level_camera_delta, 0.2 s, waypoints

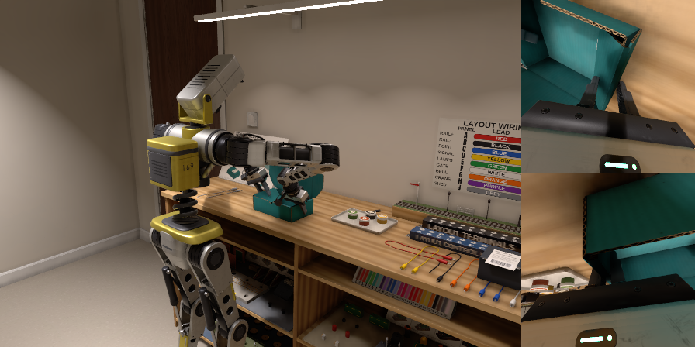R 180 613 1640, 38 84 38, -70 0 71, 9. L 20 587 1794, 47 88 -6, -65 39 65, 33. Base. Camera 647, 0 26 97, 100 1 0

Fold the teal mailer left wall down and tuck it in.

R500501501500500500497 L501509499513498507498 B500500500
